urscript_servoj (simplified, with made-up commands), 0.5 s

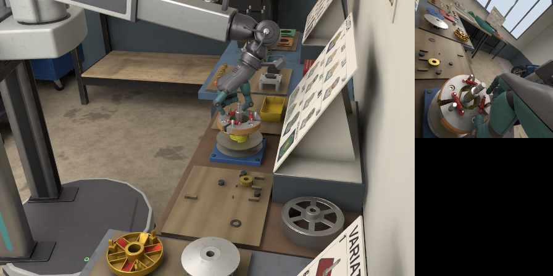R joints 19 79 247 -29 -106 132, 625 -301 106, -3 -3 -100, -89 -46 4, 28, tips 16 15 107, 16 81 107, 7 35 81, -9 30 74, -18 31 65. Torso joints 702. Base. Camera 573 -1400 660, -2 87 -50, 100 0 -4
servoj([0.3297, 1.3747, 0.247, -0.5045, -1.8503, 2.3123])
rq_move(180)
set_thumb([0.016, 0.015, 0.107])
set_index([0.016, 0.081, 0.107])
set_middle([0.007, 0.035, 0.081])
set_ring([-0.009, 0.030, 0.074])
set_little([-0.018, 0.031, 0.065])
set_torso([0.702])
set_base([0.000, 0.000, 0.0000])

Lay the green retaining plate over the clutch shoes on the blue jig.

servoj([0.2468, 1.3984, 0.218, -0.5889, -1.7586, 2.1135])
rq_move(175)
set_thumb([0.015, 0.014, 0.107])
set_index([0.016, 0.080, 0.107])
set_middle([0.007, 0.036, 0.086])
set_ring([-0.009, 0.031, 0.078])
set_little([-0.018, 0.033, 0.071])
